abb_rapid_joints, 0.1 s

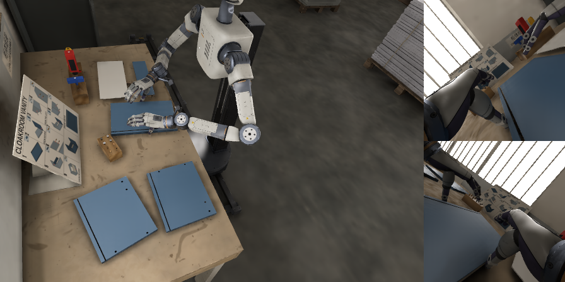R joints 25 28 -61 116 -16 -41 52, 506 44 898, 52 35 -78, 64 44 63, 96, tips 3 -10 122, 21 106 124, 4 106 125, -13 107 122, -28 104 102. L joints 4 58 -31 118 -11 -18 63, 535 223 901, 59 -24 -77, -70 32 -64, 96, tips 16 15 122, 21 -106 124, 4 -106 125, -13 -107 122, -28 -104 102. Torso joints 710. Base. Camera 704 1095 1888, -37 -53 -76, -90 40 16
T_ROB_R: MoveAbsJ [24.8,27.8,-60.6,115.9,-16.1,-41.2,52.2], vmax, fine, tool0;
T_ROB_R: g_MoveTo 96.0;
T_ROB_R: Set_thumb [3.0,-9.8,122.1];
T_ROB_R: Set_index [21.1,105.7,124.2];
T_ROB_R: Set_middle [4.0,106.3,125.3];
T_ROB_R: Set_ring [-12.5,106.7,121.6];
T_ROB_R: Set_little [-28.1,104.4,102.2];
T_ROB_L: MoveAbsJ [3.7,58.3,-30.7,118.2,-11.3,-18.2,62.9], vmax, fine, tool0;
T_ROB_L: g_MoveTo 96.0;
T_ROB_L: Set_thumb [16.2,15.0,122.1];
T_ROB_L: Set_index [21.1,-105.7,124.2];
T_ROB_L: Set_middle [4.0,-106.2,125.3];
T_ROB_L: Set_ring [-12.5,-106.9,121.5];
T_ROB_L: Set_little [-28.1,-104.4,102.2];
Set_torso [710.5];
Set_base [0.0,0.0,0.0];

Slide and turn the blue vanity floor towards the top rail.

T_ROB_R: MoveAbsJ [25.3,28.8,-58.4,113.9,-15.6,-38.7,53.3], vmax, fine, tool0;
T_ROB_R: g_MoveTo 83.4;
T_ROB_R: Set_thumb [18.0,3.2,127.1];
T_ROB_R: Set_index [21.1,105.6,124.3];
T_ROB_L: MoveAbsJ [0.8,53.0,-29.1,121.1,-15.1,-24.8,62.4], vmax, fine, tool0;
T_ROB_L: Set_thumb [30.3,14.5,122.2];
Set_base [0.0,-0.2,0.0];
